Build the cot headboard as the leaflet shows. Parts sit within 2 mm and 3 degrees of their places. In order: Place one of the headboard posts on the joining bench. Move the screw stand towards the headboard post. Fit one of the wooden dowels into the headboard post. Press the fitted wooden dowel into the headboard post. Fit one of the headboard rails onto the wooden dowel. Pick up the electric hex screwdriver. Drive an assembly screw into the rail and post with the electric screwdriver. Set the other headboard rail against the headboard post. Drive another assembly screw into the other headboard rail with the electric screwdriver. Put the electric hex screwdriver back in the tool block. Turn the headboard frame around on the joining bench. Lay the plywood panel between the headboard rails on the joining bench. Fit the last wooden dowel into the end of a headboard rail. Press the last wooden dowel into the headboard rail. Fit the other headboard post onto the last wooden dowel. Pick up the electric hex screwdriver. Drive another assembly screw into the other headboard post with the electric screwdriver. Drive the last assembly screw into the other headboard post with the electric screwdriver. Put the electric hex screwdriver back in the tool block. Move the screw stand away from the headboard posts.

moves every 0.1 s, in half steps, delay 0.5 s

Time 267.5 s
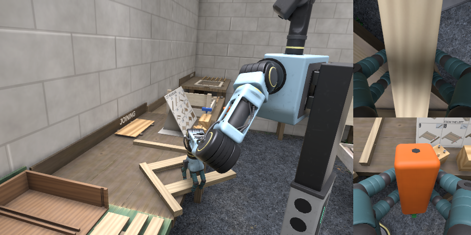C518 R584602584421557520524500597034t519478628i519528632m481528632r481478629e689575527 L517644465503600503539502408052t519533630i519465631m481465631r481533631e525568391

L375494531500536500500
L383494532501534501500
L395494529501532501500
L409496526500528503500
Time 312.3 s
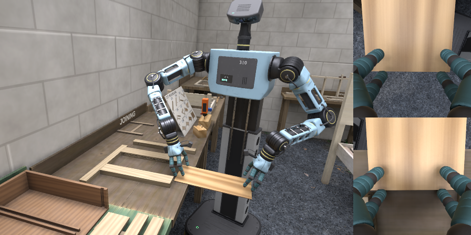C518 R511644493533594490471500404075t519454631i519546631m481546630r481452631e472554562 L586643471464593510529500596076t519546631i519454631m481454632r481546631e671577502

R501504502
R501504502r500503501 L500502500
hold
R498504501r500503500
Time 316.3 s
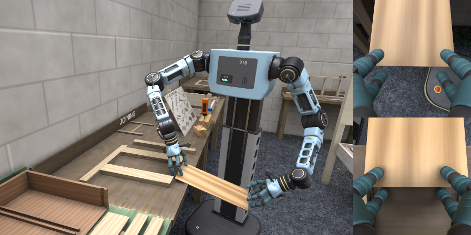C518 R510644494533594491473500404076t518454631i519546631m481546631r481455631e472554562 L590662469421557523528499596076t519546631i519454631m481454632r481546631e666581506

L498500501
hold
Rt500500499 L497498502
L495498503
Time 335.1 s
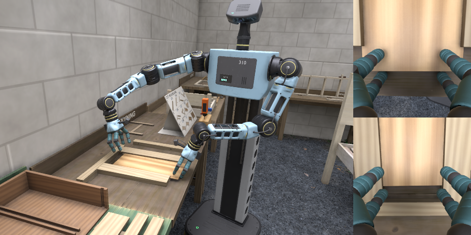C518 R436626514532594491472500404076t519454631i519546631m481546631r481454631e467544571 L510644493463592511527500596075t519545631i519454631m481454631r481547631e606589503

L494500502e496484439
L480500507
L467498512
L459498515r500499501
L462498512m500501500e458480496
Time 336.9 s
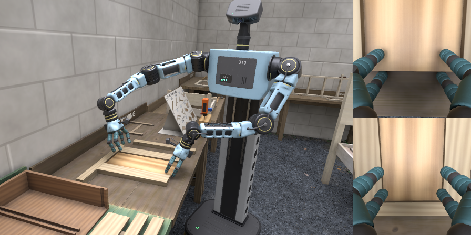C518 R436626514532594491472500404076t519454631i519546631m481546631r481454631e467544571 L501644495463592511527500596075t519545631i519454631m481454631r481546631e598583492

L575434608520518525500t500487500i500512500m500512500r500488500e596530517
L577442617523520528500t500494500i500512500m500512500r500488500e596524520
L579450623523522528500t500494500i500506500m500506500r500495500e598518523
L578460626522522531500i500505500m500506500r500495500
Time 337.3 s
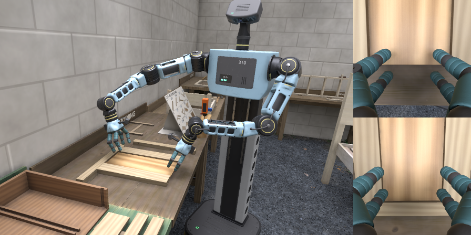C518 R436626514533594491472501404076t519454631i519546631m481546631r481454631e467544571 L505634498461591513529499596051t519533632i519466631m481465631r481534631e606586492

L579468628522522531500t500490497i500511496m500511496r500489496
L579478631523522533500t500498500i500502500m500503500r500498500
L577486632523524533500
L574492634523526533500t500503501m500497501
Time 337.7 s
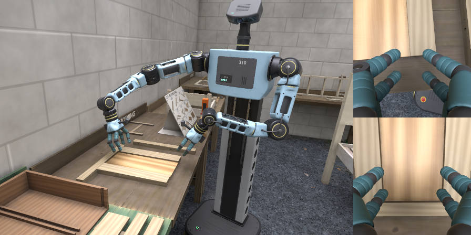C518 R436625514533594491472500404076t519454631i519546631m481546631r481454631e467544571 L515625512451584524537495593027t519521632i519478631m481477632r481522631e617590494

L568498636524528530500
L559500637524530530500
L552502638524532527500i500499500
L545504638524536527500
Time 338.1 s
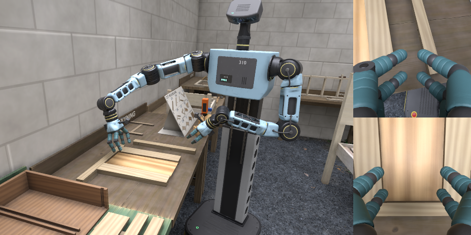C518 R436625514533594491472501404076t519454631i519546631m481546631r481454631e467544570 L527619533442571539548492587011t519514630i519487630m481486630r481514630e634592499

L539506640525538524500e467506484
L533508639525538524500
L530510638525540524500
L529510639525540524500
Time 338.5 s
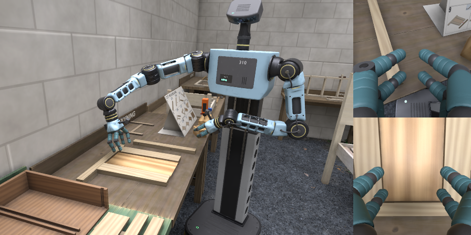C518 R436625514533594491472501404076t519454631i519546631m481546631r481454631e467544570 L537618555438555556562491578017t519517631i519484631m481483631r481517631e645590503

L527512638522540524500
L526512639521540522500
L525510637521540522500
L519504605517530517500
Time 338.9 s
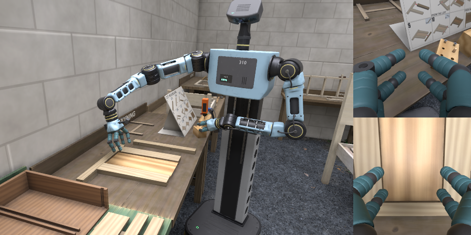C518 R436625514532594491472500404076t519454631i519546631m481546631r481454631e467544570 L544618578444537574578491562018t519517631i519483631m481483631r481517631e642591502

L512500561511518512500
L506498525
hold
hold
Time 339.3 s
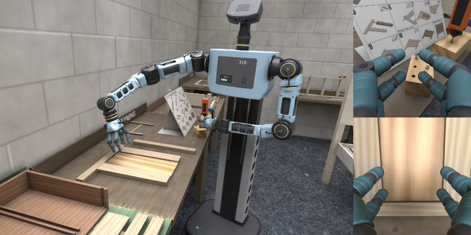C518 R436626514532594491472501404076t519454631i519546631m481546631r481454631e467544570 L548620601459520589590496543018t519517631i519483631m481483631r481517631e629593505

hold
L500514507
L498528511
L499536513
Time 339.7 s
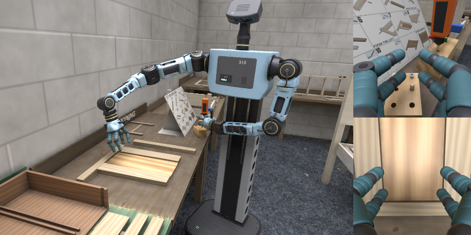C518 R436625514532594491472500404076t519454631i519546631m481546631r481454631e467544570 L551620615470510595595500531018t519517631i519483631m481483631r481517631e624593515

L500536510
L500532507
L501526504500500500500
L504518502
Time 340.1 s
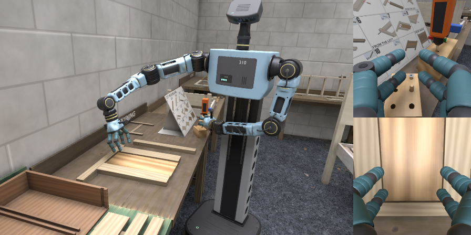C518 R436625514532594491472500404076t519454631i519546631m481546631r481454631e467544570 L550621615470510595595500530018t519517631i519483631m481483631r481517631e623592517

L503510500
hold
hold
hold
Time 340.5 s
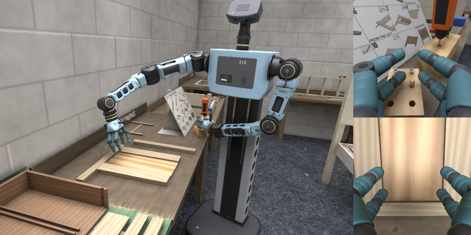C518 R436625514532594491472500404076t519454631i519546631m481546631r481454631e467544570 L550627617470510595595500530018t519517631i519483631m481483631r481517631e622592521

Lt500495501i500503501m500503501r500497501
Lt500494500i500504500m500507498r500493498
Lt500494499i500505499
Lt500492498i500506498m500507498r500493498
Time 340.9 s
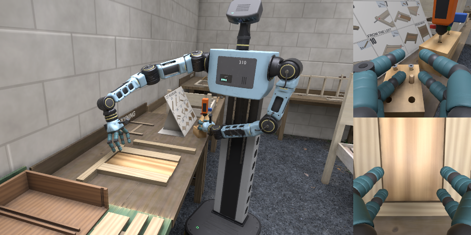C518 R436625514532594491472500404076t519454631i519546631m481546631r481454631e467544570 L550629617470510595595500530018t519517631i519483631m481483631r481517631e622592522

Li500506499m500506498r500494498
Li500505499m500506497r500494497
Li500505499m500506497r500494497
Li500505499
hold
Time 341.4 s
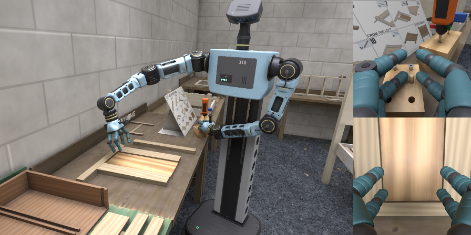C518 R436626514532594491472500404076t519454631i519546631m481546631r481454631e467544570 L550629617470510595595500530010t519512631i519486631m481488630r481512630e622592522

hold
L502492499
L502484499
L502474499
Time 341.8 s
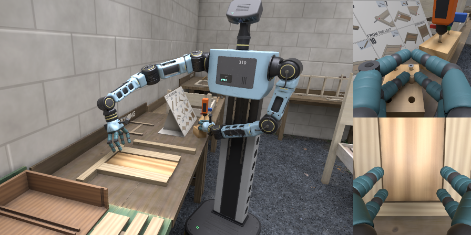C518 R436625514532594491472500404076t519454631i519546631m481546631r481454631e467544570 L550629617470510595595500530000t519506630i519491630m481490629r481510629e622592522

L503466500
L503452500
L503442500
L503452500
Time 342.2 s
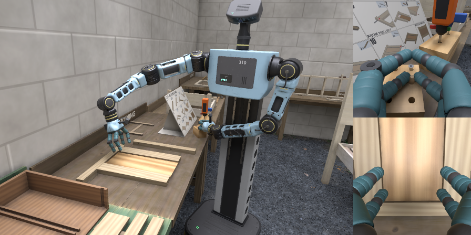C518 R436625514532594491472500404076t519454631i519546631m481546631r481454631e467544570 L550628617470510595595500530000t519506630i519493630m481490629r481510629e622592522

hold
hold
hold
hold
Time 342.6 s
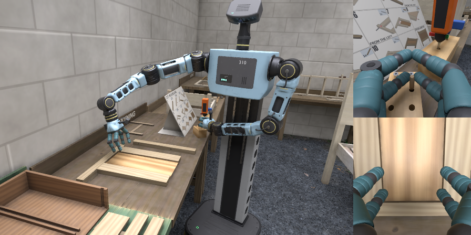C518 R436625514532594491472500404076t519454631i519546631m481546631r481454631e467544570 L550622617470511595595500530000t519506630i519493630m481490629r481510629e623592519

hold
L489492457489516513500
L474484413476530525500e439492411
L461478378467542533500
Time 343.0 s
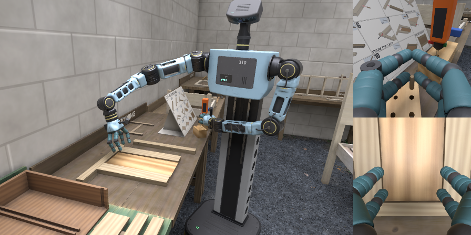C518 R436626514532594491472500404076t519454631i519546631m481546631r481454631e467544570 L550618617470510595595500530000t519506630i519493630m481490629r481510629e623592516

L459474364464548536500
L457472361462550537500
L458472363461550538500
L458472363461550538500
L458470363461550538500
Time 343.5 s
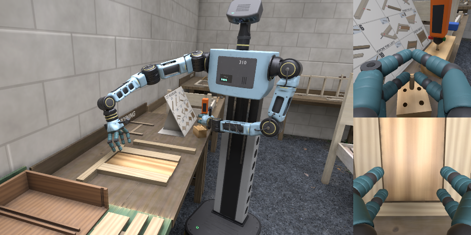C518 R436625514532594491472500404076t519454631i519546631m481546631r481454631e467544570 L547616606480517597598512518000t519506630i519493630m481490629r481510629e616592506

L458470363461550538500
L458470363461550538500e426424438
L458470363461550538500
L463472369461548535500
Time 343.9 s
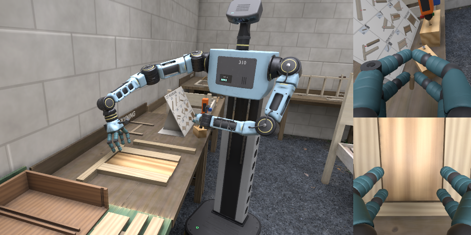C518 R436626514532594491472500404076t519454631i519546631m481546631r481454631e467544571 L540612584501536593594533487000t519507630i519493630m481490629r481510629e603585490

L474478405471536525500
hold
hold
hold
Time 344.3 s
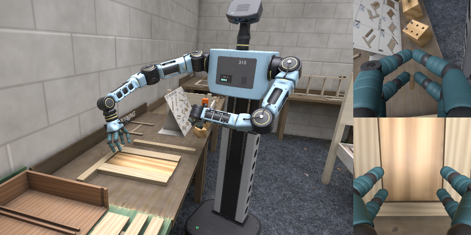C518 R436626514532594491472500404076t519454631i519546631m481546631r481454631e467544571 L534609564513554583580544459000t519507630i519493630m481490629r481510629e595577482

hold
hold
B503501500
B510503501
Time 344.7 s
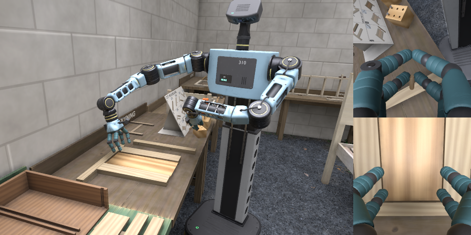C518 R436626514532594491472500404076t519454631i519546631m481546631r481454631e467544571 L530606549520568571564546438000t519507630i519493630m481490629r481510629e587567475

B521507501
B531510501
B539513502
B545515503
L502500499 B548516502
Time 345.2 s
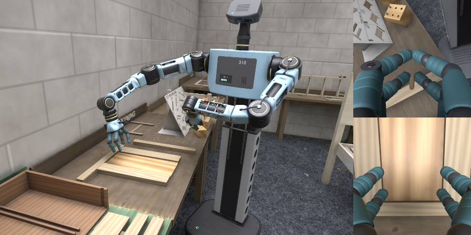C518 R436625513532594491472500404076t519454631i519546631m481546631r481454631e466544569 L530606549520568570564546438000t519507630i519493630m481490629r481510629e587567474

B548516502
B546516502
B541514502
B534511502
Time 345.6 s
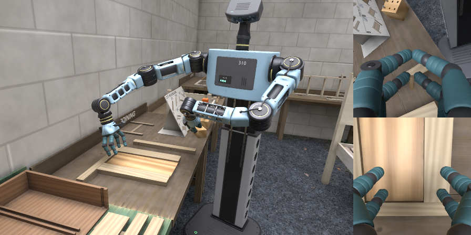C518 R431626498533594491473500404076t519454631i519546631m481546631r481454631e461544551 L525606533519568571564546438000t519507630i519493630m481490629r481510629e582567457

B525508502
B514505501
hold
R506494505498500501500
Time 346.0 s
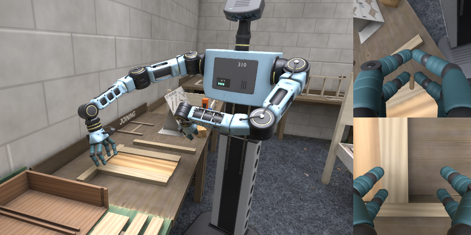C518 R426626478533594492473501404076t519454631i519546631m481546631r481454631e456544535 L519607514519568571564546439000t519507630i519493630m481490629r481510629e578567441

R505496504
hold
hold
hold
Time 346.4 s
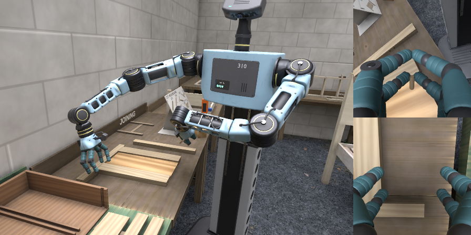C518 R422626465533594492474501404076t519454631i519546631m481546631r481454631e453544524 L516607502519568571565546439000t519507630i519493630m481490629r481510629e575567430

hold
hold
R513498508496476501500t500497500i500503500m500503500r500497500 L506520481488516511500
R521502510491452501500t500494500i500506500m500506500r500494500 L506540457475530524500
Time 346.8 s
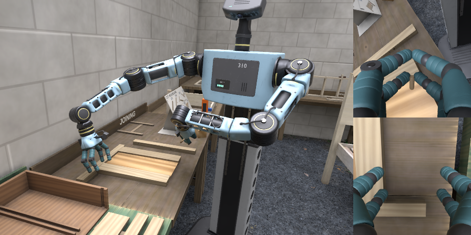C518 R423625466532594491474500404076t519454631i519546631m481546631r481454631e453544523 L516606503519568571565546439000t519507630i519493630m481490629r481510629e575567430

R528504512488432501500r500494500 L508558438466542531500
R531504513487426502500 L509562433462548536500
R532502514487422502500 L511564432462550536500
R533502516486422500500 L511564432460550537500
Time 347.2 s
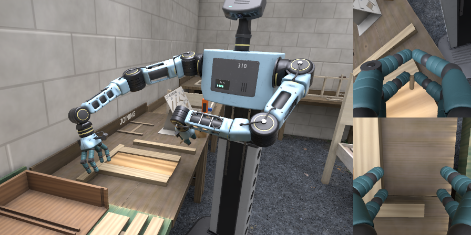C518 R423626466532594491474500404076t519454631i519546631m481546631r481454631e453544523 L516607502519568571565546439000t519507630i519493630m481490629r481510629e575567430

R531502517486422500500 L512566433460548537500
R532502514488422501500e498496501 L511566432460548537500
R532502514488422501500e498494504 L511566432459548536500
R532502514487422502500e497492509 L511566432459550536500
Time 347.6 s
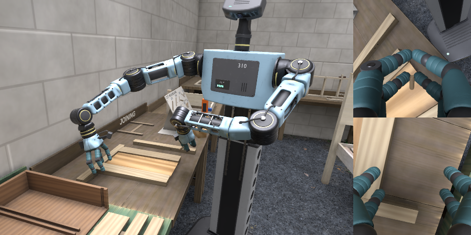C518 R426626467534594496505495400086t519449631i519551631m481551631r481449631e453544524 L517615494520581556544543422000t519507630i519493630m481490629r481510629e574564428

R531504517486422500500 L512566433460550537500
R531504517486424500500 L514562436463548535500
R532504514488424501500 L511544453474534525500
R532502514487422502500
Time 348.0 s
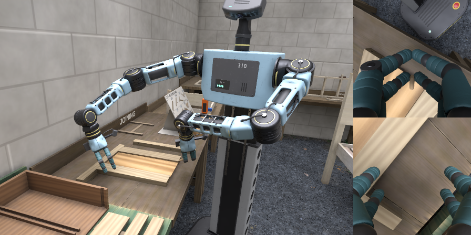C518 R431627470533594504547487412087t519448631i519552631m481551631r481448631e452544526 L518626482514594532512530405000t519507630i519493630m481490629r481510629e575562424

R532502514487422502500
R533502516486422500500 L502502499497502502500
R531504517488422501500
R533504516488422501500e498488518
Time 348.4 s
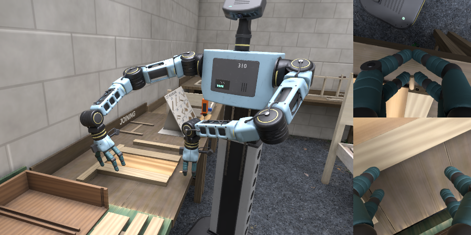C518 R435628472529595510579482442087t519448631i519552631m481551631r481448631e452543529 L519637471499600508481508402000t519507630i519493630m481490629r481510629e577560421

R533504516487424502500
R533502516486424500500
R533502516487424499500
R533502516487422499500 L503498501
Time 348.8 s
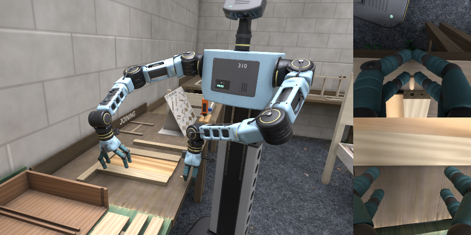C518 R440629475523596514596480482087t519448631i519552631m481551631r481448631e452542532 L520640467494600502473501404000t519507630i519493630m481490629r481510629e578560419

R531504517487422502500
R531504517487422502500
R531504517487422502500
R533504516487422502500
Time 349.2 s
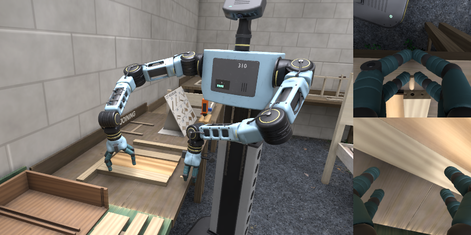C518 R445630477515598516595481526087t519448631i519552631m481551631r481448631e451541536 L520640467494600502473500404000t519507630i519493630m481490629r481510629e578560420

R533504516486422500500
R530502516487428499500
R522502511490448500500
R515500507496470501500
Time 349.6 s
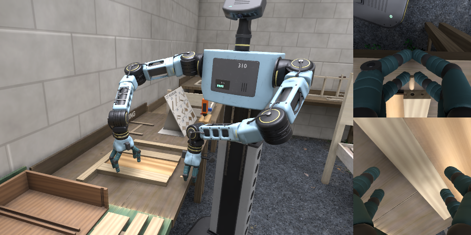C518 R449630480508599513574485565087t519448631i519552631m481551631r481448631e451540540 L520640467494600502473500404000t519507630i519493630m481490629r481510629e578560419

hold
hold
R503498501500500500500
hold
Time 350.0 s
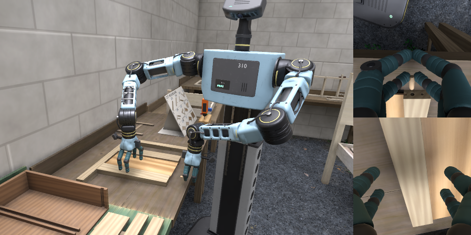C518 R454631482503600508539491591087t519448631i519552631m481551631r481448631e452539545 L520640467494600502473500404000t519507630i519493630m481490629r481510629e578560419

R503510501 L494506502
R503532501 L479518508
R503552501 L466528511
R503558501e501520473 L459530514
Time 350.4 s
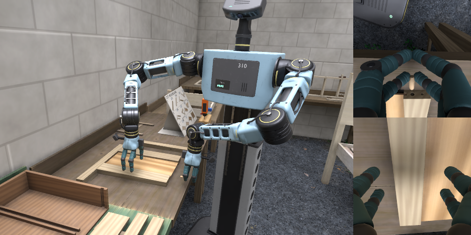C518 R455632483502600506527493596087t519448631i519552631m481551631r481448631e452539546 L520640467494600502473500404000t519507630i519493630m481490629r481510629e578560419

R503554501 L459524514
R503540501 L460516513
R503526501 L471508511
hold
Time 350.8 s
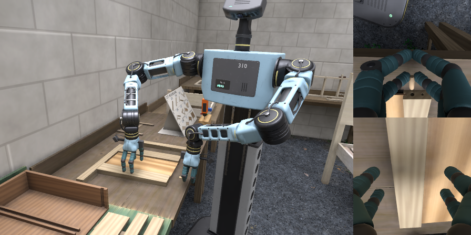C518 R456634483502600507527493596087t519448631i519552631m481551631r481448631e452539545 L518642468494600502473500404000t519507630i519493630m481490629r481510629e577560421

L494500502
hold
hold
hold
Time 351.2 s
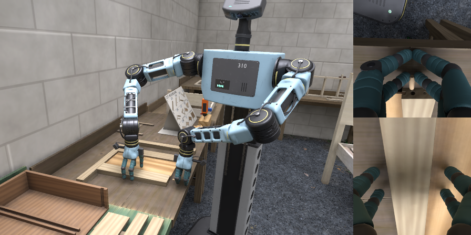C518 R455643483502600507527493596087t519448631i519552631m481551631r481448631e452543541 L510646470494600502473500404000t519507630i519493630m481490629r481510629e572563428

Rt500513500i500487500m500487500r500512500 L497500499499500498500
L494500499
Rt500512500i500487500m500488500r500511500 L492500498
R503500501t500512500i500487500m500488500r500511500 L493500500
Rt500501500i500498500m500497500r500503500
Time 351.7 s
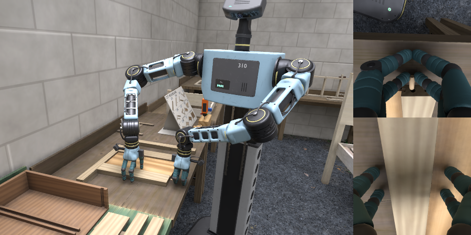C518 R455644483502600506527493596087t519448631i519552631m481551631r481448631e452543541 L509646470494600502473500404000t519507630i519493630m481490629r481510629e571563429

Rt500518497i500474495m500473495r500526495 L498502501
Rt500535489i500451480m500451481r500549480 Li500504498
Rt500546480i500440464m500440464r500562463 L499500503i500505498
Rm500443466
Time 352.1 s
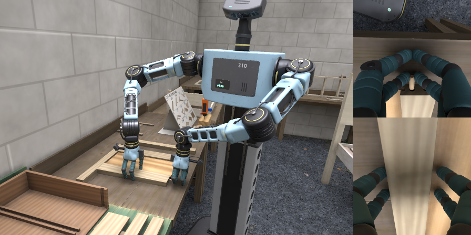C518 R455644483502600507527493596064t519460631i519540631m481541631r481459631e452543541 L508646470495600501473500404000t519507630i519493630m481490629r481510629e570563430

L499498503t500498500
Rt499543481m500443465 L498498501
L497500502t500499500
L495500503
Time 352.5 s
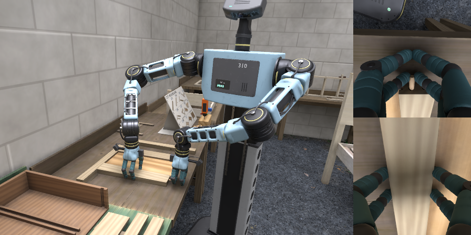C518 R455644483502600507527493596053t519464630i519534630m481534630r481464631e452543541 L507646470495600501473500404000t519506630i519493630m481490629r481510629e570563431

L494502502
Lt499498498
Lt499497498
L498500501
